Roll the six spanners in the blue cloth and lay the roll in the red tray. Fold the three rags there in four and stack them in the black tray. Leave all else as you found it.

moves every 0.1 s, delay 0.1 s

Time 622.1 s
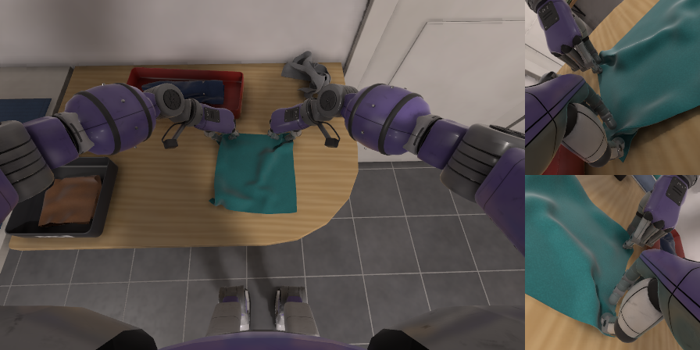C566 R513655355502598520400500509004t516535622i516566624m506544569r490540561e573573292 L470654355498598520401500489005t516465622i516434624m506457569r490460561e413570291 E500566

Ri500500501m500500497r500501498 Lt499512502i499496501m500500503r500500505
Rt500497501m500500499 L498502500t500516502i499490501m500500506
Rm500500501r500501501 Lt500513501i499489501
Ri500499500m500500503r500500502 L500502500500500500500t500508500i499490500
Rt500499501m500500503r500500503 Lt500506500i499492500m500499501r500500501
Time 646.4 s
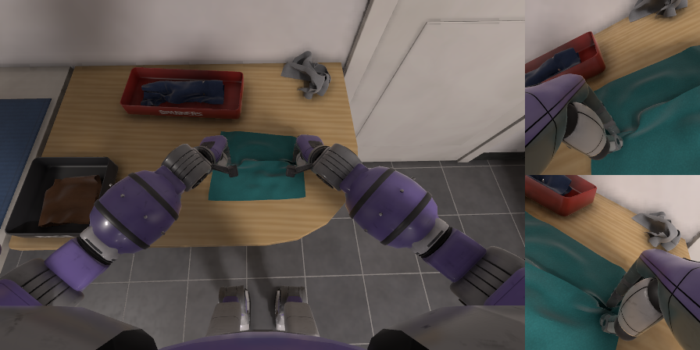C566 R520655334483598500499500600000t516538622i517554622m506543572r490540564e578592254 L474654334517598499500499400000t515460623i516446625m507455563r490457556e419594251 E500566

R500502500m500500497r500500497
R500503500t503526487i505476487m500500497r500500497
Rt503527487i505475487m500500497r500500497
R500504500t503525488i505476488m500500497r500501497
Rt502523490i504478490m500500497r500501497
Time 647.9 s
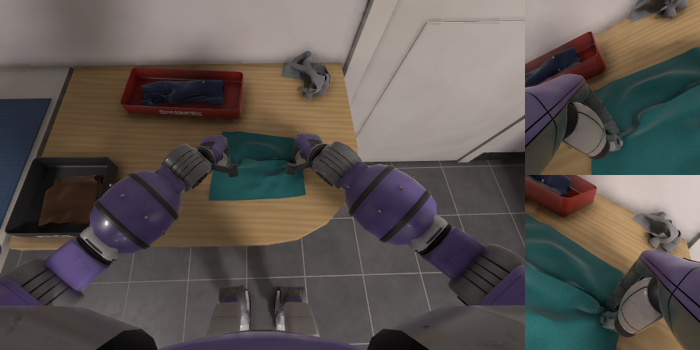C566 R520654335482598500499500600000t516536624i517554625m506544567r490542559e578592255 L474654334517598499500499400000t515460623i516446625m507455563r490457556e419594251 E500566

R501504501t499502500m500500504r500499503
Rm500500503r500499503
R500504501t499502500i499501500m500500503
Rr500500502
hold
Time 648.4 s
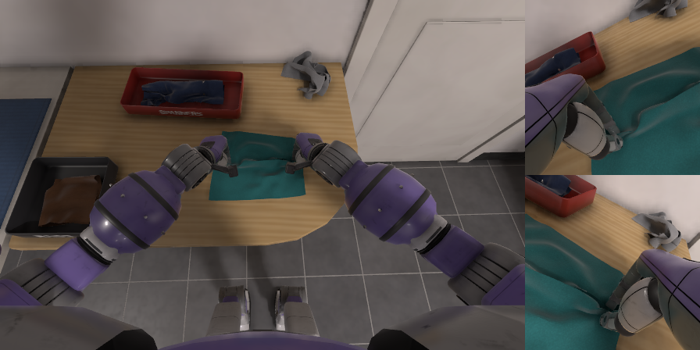C566 R520654336482598499499500600000t516535625i516555625m506543571r490541563e578592256 L474654334517598499500499400000t515460623i516446625m507455563r490457556e419594251 E500566

R501504500m500500501
Rr500500501
Rt500507498i501495499
R501503500t501513495i502490496m500500498r500500498
Rt501518494i503485494m500500497r500500497
R501502500m500500497
Rt501517494m500500497r500500497
Ri501485494m500500497
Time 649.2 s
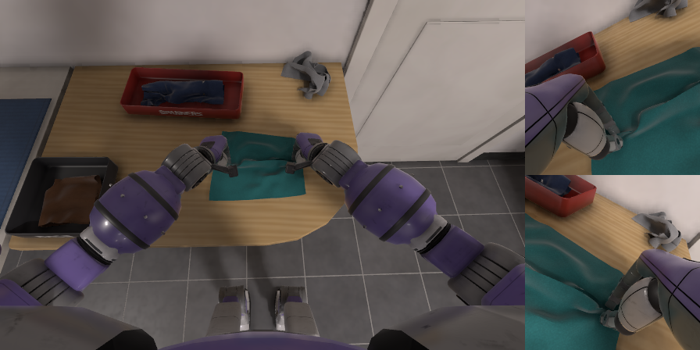C566 R520654335482598499499500600000t517538624i518553625m506544568r490541561e578592255 L474654334517598499500499400000t515460623i516446625m507455563r490457556e419594251 E500566

Rm500500497r500501497
Rt500517494m500500497r500501497
Rm500500497
Rt501518493m500501498r500501498
hold
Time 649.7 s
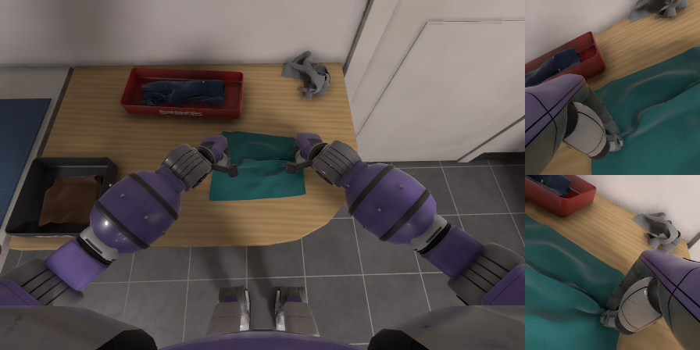C566 R520654336482598500499500600000t516537624i516553625m506544564r490542556e578592255 L474654334517598499500499400000t515460623i516446625m507455563r490457556e419594251 E500566

R501500500m500501499r500501499 L499499500
R501496499 L499494500500499500500
R500490500500499500500t501517494 L500487500
R500485500500498500500t501512496i502491496 L500481499501498500500
R500482500t500509497i501494498 L500478499
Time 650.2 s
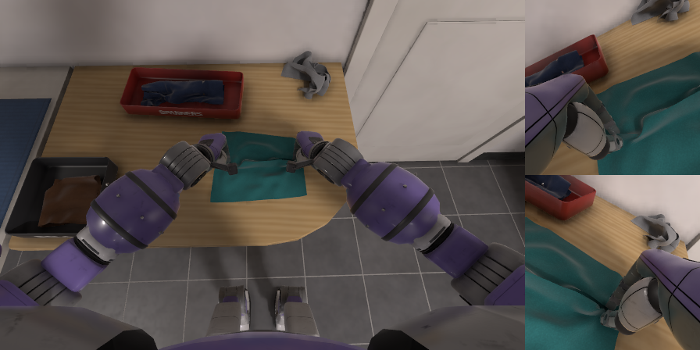C566 R520649335483598499498500600000t516537624i517553625m506545563r490543556e579591255 L473648334517598501503500400000t515460623i516446625m507455563r490457556e418594250 E500566

R500481500500499499500 L500478500500498500500
R499482499r500500501 L500478499
R499482498 L499477498
R498481496m500500501 L498477497
R497482494 L498478495500501500500
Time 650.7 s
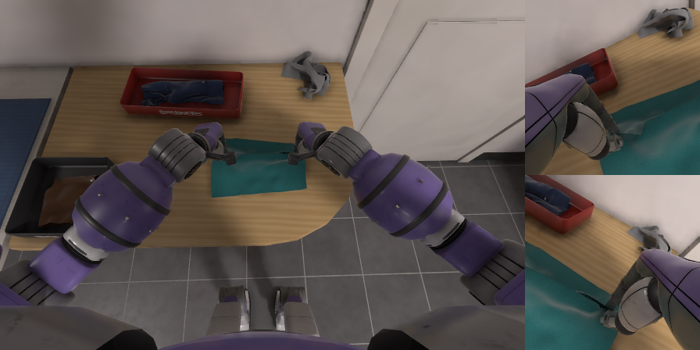C566 R520640335483599500497500600000t516537624i516554625m506545563r490543556e582590256 L473637333518598501504500400000t515460623i516446625m507455563r490457556e416593250 E500566

R497482493 L497479494
R497483492 L496481493
R495483490500501500500 L495481492499501500500e488494500
R493483488 L493482490e486493499
R491483485500501500500 L491483487500502500500
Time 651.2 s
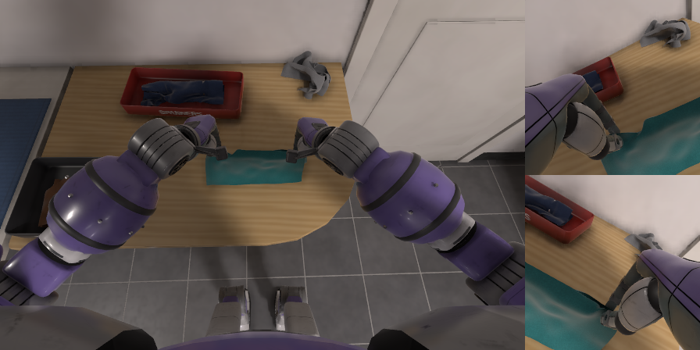C566 R517631330483599500498500600000t516537624i516554625m506545564r490543556e582590255 L470626329517598500502500400000t514460623i516446625m507455563r490457556e410590250 E500566

R490486483500501500500e499501496 L490486485
R490491482 L490491484
R491496481499501500500 L491496483
R490499480 L491499481
R490500480 L490499480
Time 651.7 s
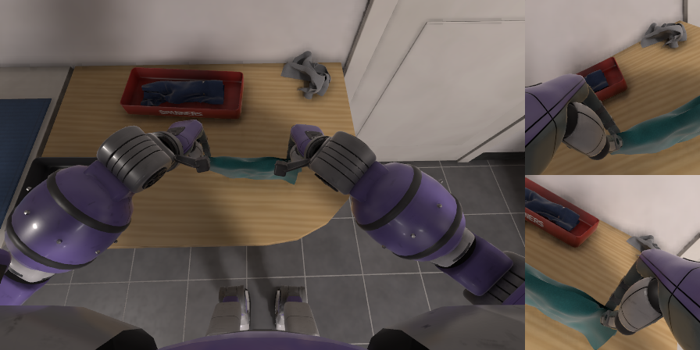C566 R512627320483599500500500600000t516537624i516554625m506545564r490543556e581592251 L465622320517598500501500400000t514460623i516446625m507455563r490457556e403586243 E500566

R492500482 L492500482
R494500486 L494501486
R496500492 L496500492
hold
L500500500
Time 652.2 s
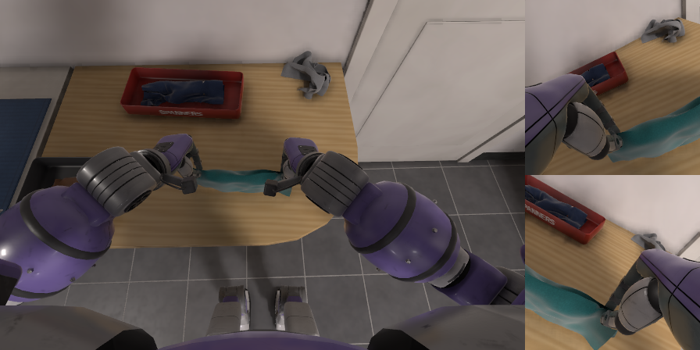C566 R509626314483599500500500600000t516537624i516554625m506545564r490543556e580593247 L462622314518598500501500400000t515460623i516446625m507455563r490457556e399583237 E500566

R500501500
hold
hold
L500500500500501500500
hold
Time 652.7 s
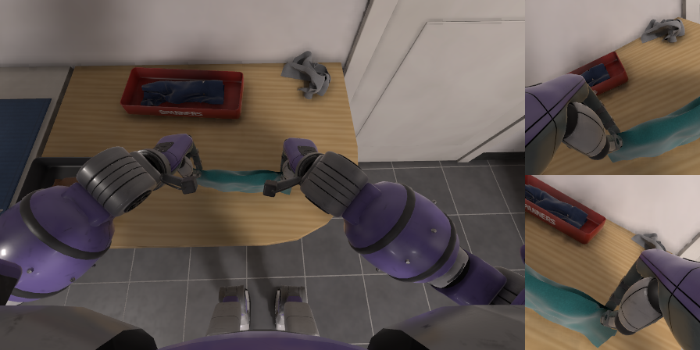C566 R509627314483599500500500600000t516537624i516554625m506545564r490543557e579593247 L463622314517598500500500400000t515460623i516446625m507455563r490457556e399583238 E500566

hold
hold
hold
hold
hold
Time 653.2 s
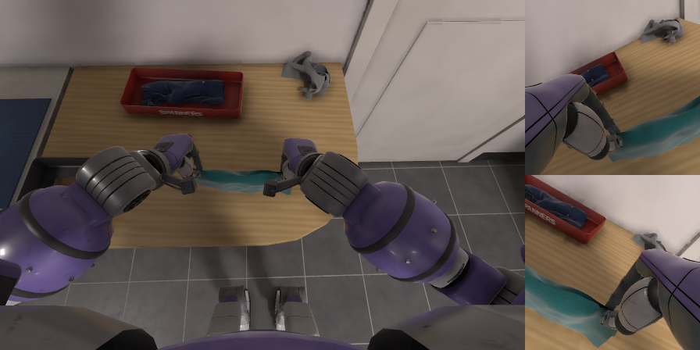C566 R509627314483599500500500600000t516537624i516554625m506545564r490543557e579593247 L463622314517598500500500400000t515460623i516446625m507455563r490457556e399583238 E500566

hold
hold
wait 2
R500504498 L500505498
R500509497 L500510497
R500514497 L500514497
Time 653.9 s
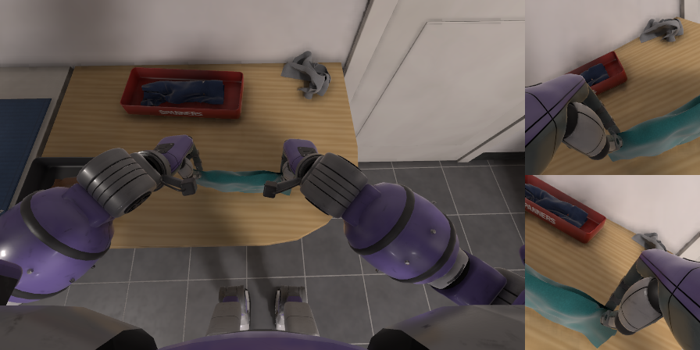C566 R509628314483599500500500600000t516537624i516554625m506545564r490543557e580593246 L463624313517598500500500400000t515460623i516446625m507455563r490457556e399583237 E500566

R500515499501499501500 L500515499
R500512503 L501511503
R500508509 L501508508
R499505515 L500505515
R499504520 L499505520
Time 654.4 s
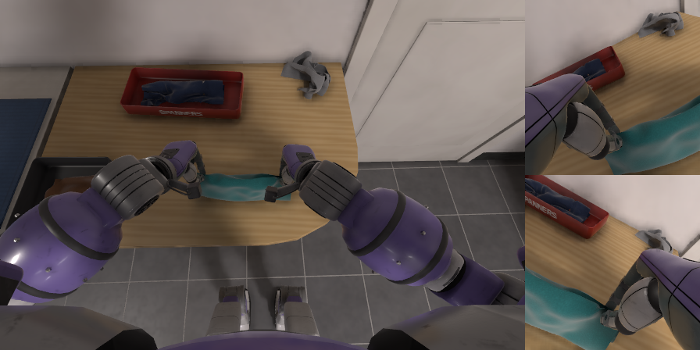C566 R509634317482598500499500600000t516537624i516554625m506545564r490543557e579593247 L463629317517598500500500400000t515460623i516446625m507455563r490457556e401585238 E500566

R500504521e496500516 L499505521
R500505520e497500516 L500505520
R500507516499500500500e496500513 L500506517499500500500
R500508514498500500500 L500508515498500500500
R500509514498501500500 L500511515498500500500
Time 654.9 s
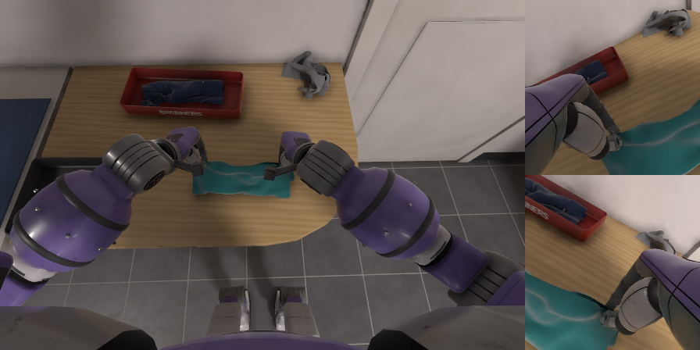C566 R509637326482598499499501600000t516537624i516554625m506545564r490543556e577593254 L463633326517598498500498400000t515460623i516446625m507455563r490457556e404587245 E500566

R500511513498500500500 L500513514498500500500
R500512512498500500500 L500512513
R500512512 L500512513498500500500
R500511512498500500500 L500513513
R500511512 L500513514498500500500
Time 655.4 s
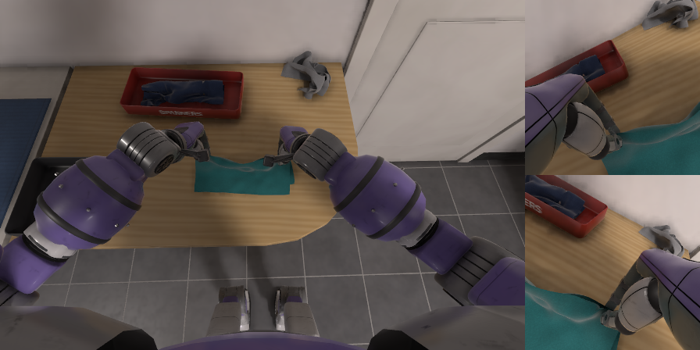C566 R509643333483598495499505600000t516537624i516554625m506545564r490543557e573593259 L463640333517598495500495400000t515460623i516446625m507455563r490457556e408589251 E500566

R500510511498500500500 L500512514498500500500
R500510510498500500500 L499512514498500500500
R500509510498500500500 L499512513498500500500
R499509511498500500500 L500513513498500500500
R499509511498500500500 L500512514498500500500
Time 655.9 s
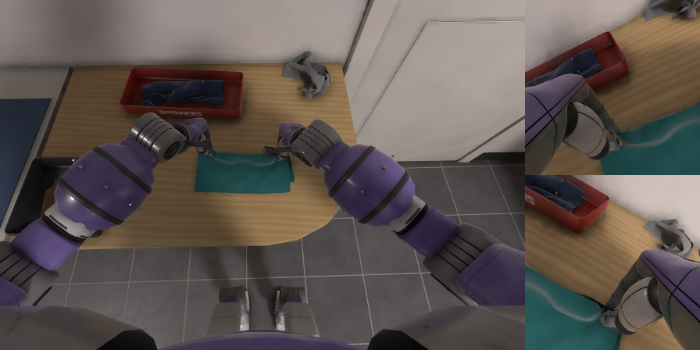C566 R509648338483598491499509600000t515537624i516554625m506545564r490543557e570593263 L462646340517598491500491400000t515460623i516446625m507455563r490457556e412590258 E500566

R500508511498500500500 L500512514498500500500
R500507510498500500500 L500511514498500500500
R500507510498500500500 L500511514498500500500
R500506509498500500500 L500509511498500500500
R500504506 L500506508
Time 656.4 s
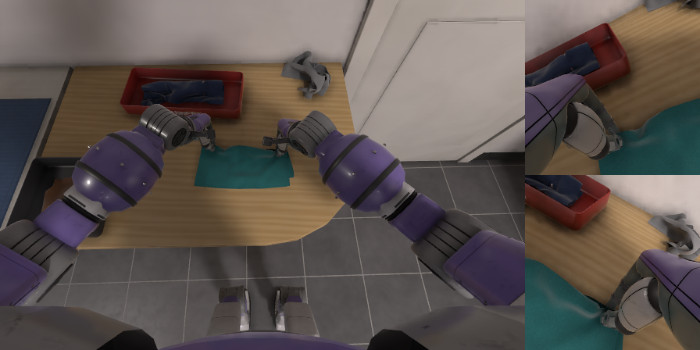C566 R509653343483598487499513599000t515537624i516554625m506545564r490543557e567592268 L462652347517598486500486401000t515460623i516446625m507455563r490457556e417590265 E500566

L500503505
hold
R500500500
hold
R500500500499500500500t500508498 Lt502486495
R500500502t500502499i500500499m500500502r500499502 L500500502t501494498i501506497m500500502r500501502
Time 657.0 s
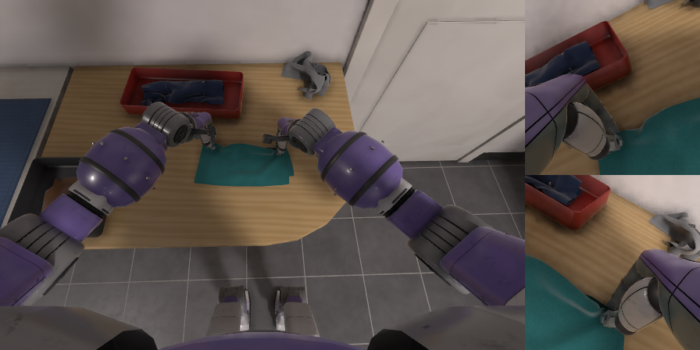C566 R509653344483598486499514599000t515537624i516554625m506545564r490543556e566592269 L463653348517598486500486401000t515460623i516446625m507455563r490457556e418590266 E500566

R500499505t500490500i499512500m500500504r500499505 L500500504t501510500i500491500m500502504r500502506
R500499506t500482500i499520500m500499505r500497507 L500499505t501521501i499480501m499500507r500501507
R500499505t500482500i499519500m500499508r500498507 L500499505t500523501i498479501m499500505r500500507
R500499505i499510500 L500499506t500513501m500500502r500501505
R500499506 L500499506i500496500m500500502
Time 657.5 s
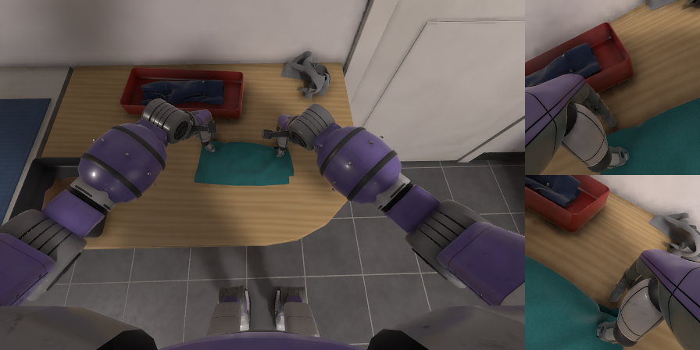C566 R509652347483597486499514599024t515519624i515574625m506544573r490540565e565592271 L463652351517598486500486401026t515481624i515425625m506456570r490459565e419589268 E500566

R501500506 L500499505m500500504
R501499505 L500499505m500500504
R500494504 L500495504e498496506
R499488503 L500490503
R500483502501500500500 L500485502
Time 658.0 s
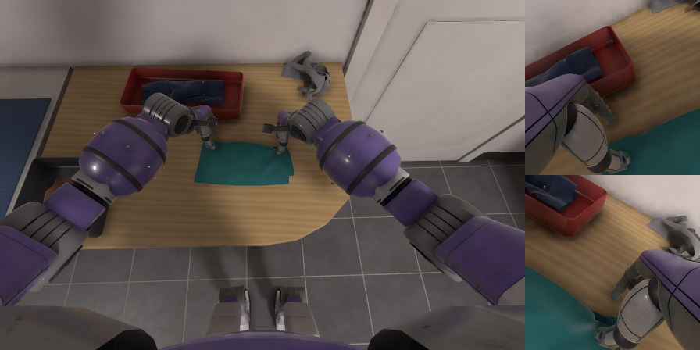C566 R509650349483597486499514599026t515518624i515575625m506544574r490540566e565591273 L463650354517598487500486401027t515482625i515424626m506456574r490460566e418588270 E500566

R502481499502500501500e510497500 L500483499501501499500
R506480494505500502500 L503481493504502498500
R510483489507500504500 L506483486507502496500
R513488484508501505500 L508487480509503495500
R514492482508500505500 L510490477509504495500
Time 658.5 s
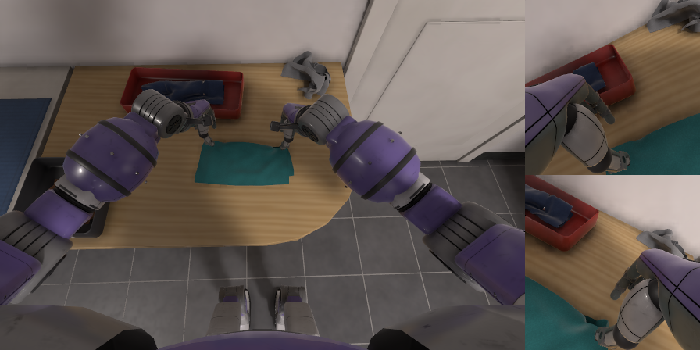C566 R512641346478597496499504600026t515518624i515575625m506544574r490540566e574591267 L465642349522597495496496400027t515482625i515424626m506456574r490460566e413588263 E500566

R512496483507500504500 L511495478507504496500
R509500485506500503500 L511499479506503496500
R507503486505500503500 L512501479505503497500
R506503488505500502500 L512500479505504497500
R505503490504500502500 L511500482504504497500
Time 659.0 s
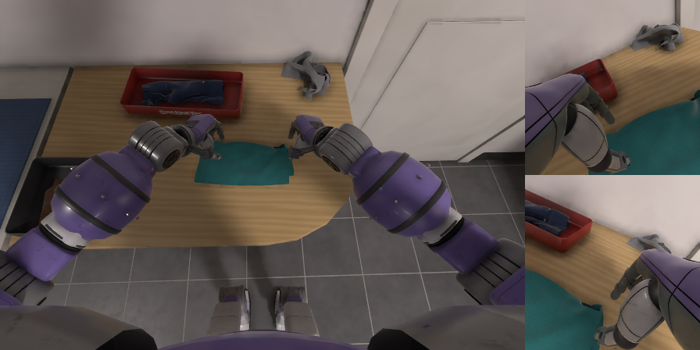C566 R517641338472596507499492600026t515518624i515575625m506544574r490540566e581591254 L471640337528596505489508401027t515482625i515424626m506456574r490460566e410590251 E500566

R502503492503500502500 L507501487502502498500
R501502496 L504501493501501499500
hold
hold
L500500500
L501500499
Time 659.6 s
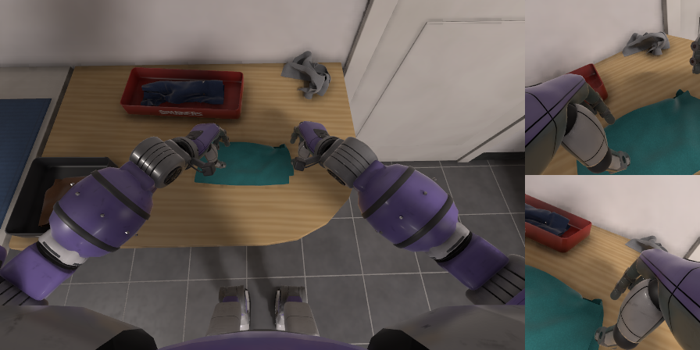C566 R518641336471595509499490600026t515518624i515575625m506544574r490540566e582591251 L473640334530595506487510401027t515482625i515424626m506456574r490460566e410590248 E500566

R500500499501500500500 L505500498501501499500
R501501498502500501500 L510500497502501498500
R501501497503500501500 L517501495502502497500
R501501497504500501500 L521501493503502496500
R500502497504501501500 L522502493504503495500
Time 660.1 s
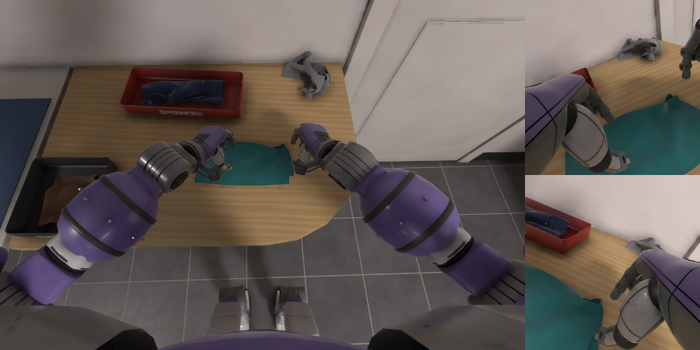C566 R518642335469594514500485599026t515518624i515575625m506544574r490540566e582591248 L481641332535593509485515402027t515482625i515424626m506456574r490460566e413592246 E500566

R500503497504501502500 L522502493504503495500
R501504498504501502500 L519502494504503496500
R501504498505501502500 L519503494503503496500
R500504498505501501500 L518503494503502496500
R500505499504500501500 L517504495504502495500
